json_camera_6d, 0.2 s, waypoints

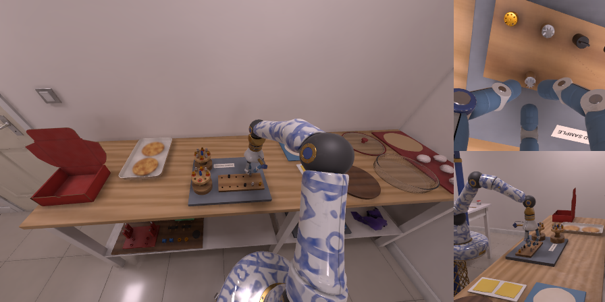R 126 95 795, 0 74 67, -99 -11 12, 19, tips 0 -18 147, 15 9 146, -15 8 146. Base. Camera 686, 0 -75 -66
{"arm": {"position": [0.126, 0.095, 0.795], "rotation": [-0.158, 0.665, -0.730, -0.987, -0.108, 0.115], "gripper": 0.019, "thumb": [0.000, -0.018, 0.147], "index": [0.015, 0.009, 0.146], "middle": [-0.015, 0.008, 0.146]}, "base": [0.000, 0.000, 0.000]}

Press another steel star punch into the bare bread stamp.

{"arm": {"position": [0.126, 0.104, 0.804], "rotation": [-0.158, 0.665, -0.730, -0.987, -0.109, 0.115], "gripper": 0.019, "thumb": [0.000, -0.018, 0.147], "index": [0.015, 0.009, 0.146], "middle": [-0.014, 0.008, 0.146]}, "base": [0.000, 0.000, 0.000]}
